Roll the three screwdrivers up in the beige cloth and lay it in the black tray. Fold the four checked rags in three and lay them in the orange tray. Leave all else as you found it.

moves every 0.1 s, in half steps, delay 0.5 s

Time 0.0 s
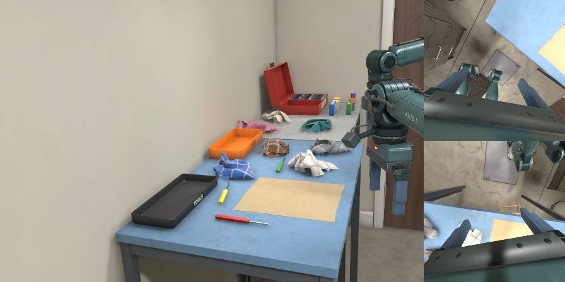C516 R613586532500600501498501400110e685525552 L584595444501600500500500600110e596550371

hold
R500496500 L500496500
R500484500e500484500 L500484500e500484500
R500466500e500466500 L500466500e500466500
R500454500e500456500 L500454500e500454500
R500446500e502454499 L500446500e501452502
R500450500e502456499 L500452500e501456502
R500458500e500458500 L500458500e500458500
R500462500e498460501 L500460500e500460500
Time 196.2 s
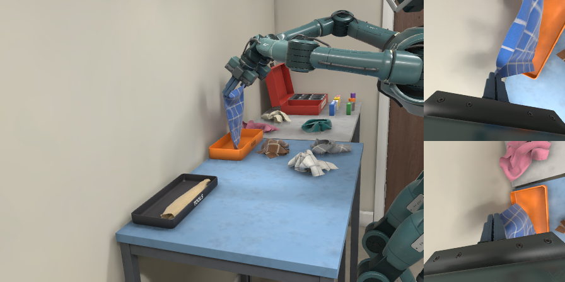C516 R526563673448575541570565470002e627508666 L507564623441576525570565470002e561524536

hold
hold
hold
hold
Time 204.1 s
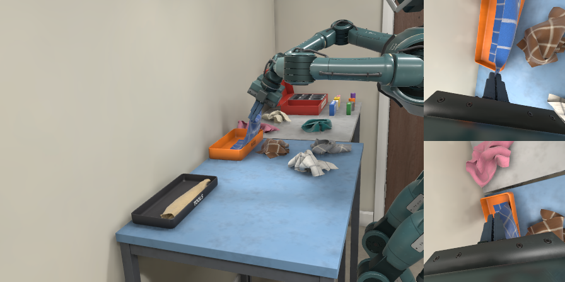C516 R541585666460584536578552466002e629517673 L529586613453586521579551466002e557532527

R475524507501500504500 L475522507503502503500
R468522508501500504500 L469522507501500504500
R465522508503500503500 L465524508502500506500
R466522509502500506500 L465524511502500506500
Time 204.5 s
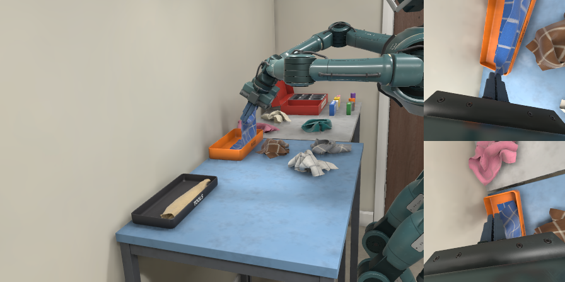C516 R536586668459584537578553466002e627518671 L523588616452585521578552466002e558533529

R468524511 L466524512
R466526512501500504500 L466524512503500503500
R466528512503500503500 L467530514503500503500
R467530514503500503500 L467530514501500504500
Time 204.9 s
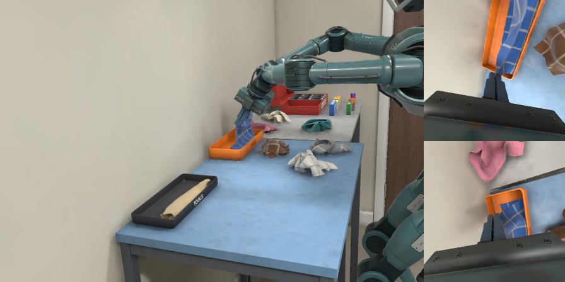C516 R530591669457582538576555466002e623523668 L517592617450584522577555467002e558537532

R472528513501500504500 L472528513501500504500
R478522510501500504500 L478520510501500504500
L488512504503500503500
R496502501501500502500
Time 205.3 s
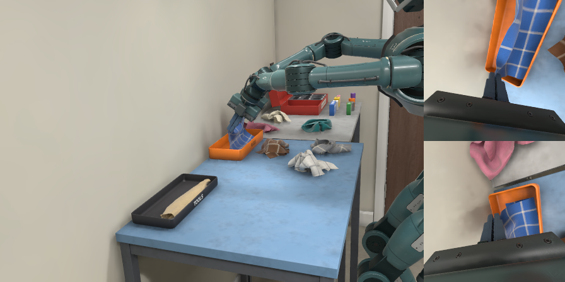C516 R523597672455581538575558467002e618528665 L509598620447582523575557467002e559541535

hold
R500500500
hold
hold
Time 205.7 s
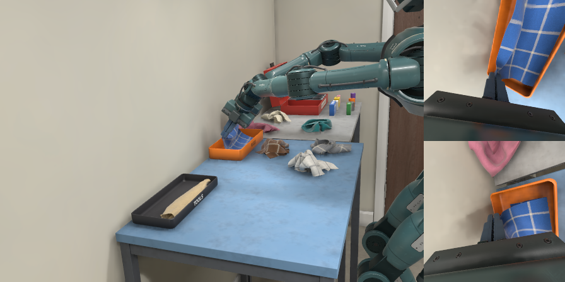C516 R518602674453579539574559468002e614535660 L504603623445580524574559468002e562545541

R501510502501500502500 L495508504500500503500
R501520502 L493518503
R503526500501498502500 L495526504
R506522498 L499524498
R515518496497500497500 L509518495499500498500
R521514494495500494500 L519514492498500494500e495496497
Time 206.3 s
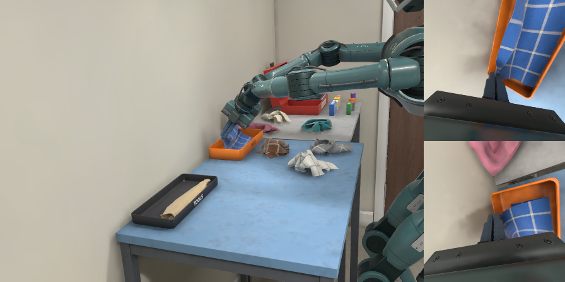C516 R517602674453579540573560468002e614535660 L504603622445580524573560468002e562545541

R524512491497500493500 L524512491495500491500
R525510490498500491500e503490507 L522508490495500491500
R524508488497500490500e502490506 L524508488497500490500
R524510491495500491500e504494505 L522512490498498491500e495498494
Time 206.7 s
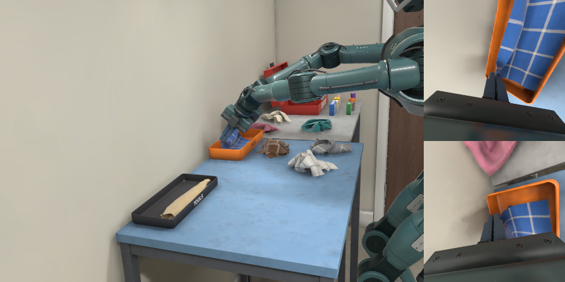C516 R518607674452578540573561469002e614537660 L503608623444579524573561468002e563548542

R524516491495500491500 L524514491497500493500e497506493
R524520491497502493500 L521514491495500491500
R520518489497500493500 L518514490495500491500
R515516493497500493500 L515514493497500493500
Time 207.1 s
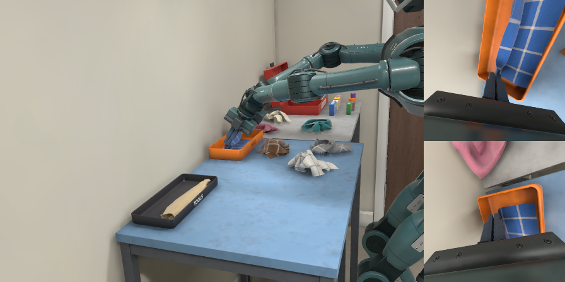C516 R523610672456581538576556468002e616537662 L507610621448583522576556466002e562547541

R509508498498500494500 L510508497
R503504497 L504502499500500497500
hold
R500500500
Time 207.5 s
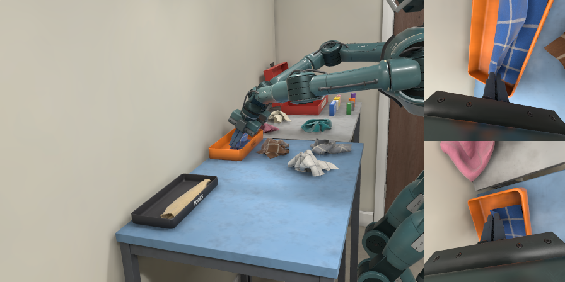C516 R528612670461585536579551466002e617536663 L512613619454586520579550465002e561548539

hold
hold
hold
hold
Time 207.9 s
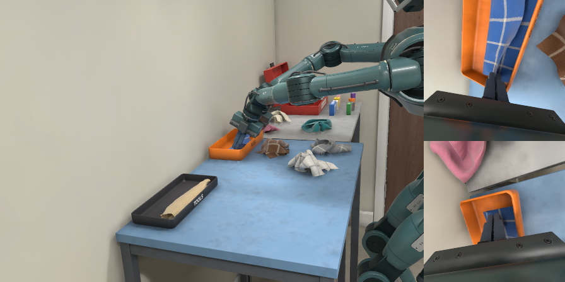C516 R530615669464587534581547465002e617536663 L514615618457588518581547465002e561548538

hold
R501500502500500500510 L500500500500500500510
R501500502500500500509 L500500500500500500509
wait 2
R502494496 L503494500
R505484493 L507484497
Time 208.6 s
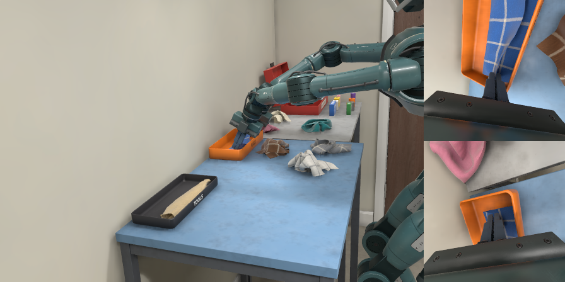C516 R530615669464587534581547465002e617536663 L514615618457588519581547465002e561549538

R511474491 L512476496
R512470490 L513470494
R514466486 L516464492
R516460485 L521460491
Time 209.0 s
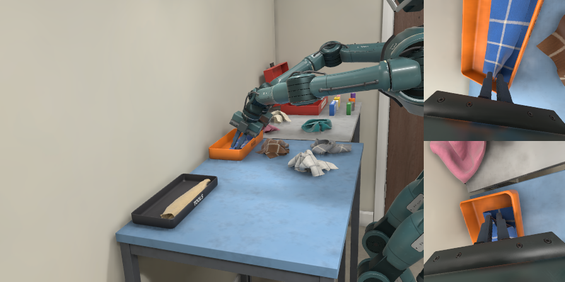C516 R530615670464587534581547465011e617536663 L514615618457588519581547465011e561549538

R520450481500500500509 L525448490500500500509
R525440477 L531438488
R528432474500500500515 L534430485500500500519e490456475
R530430473 L534430485
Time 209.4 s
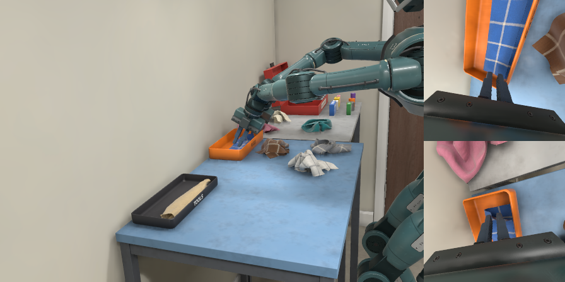C516 R532610668464587534581547465011e618533665 L516610617457588519581547465011e560546536

R522444480 L527444489
R510474490 L513474494
R502496499
hold
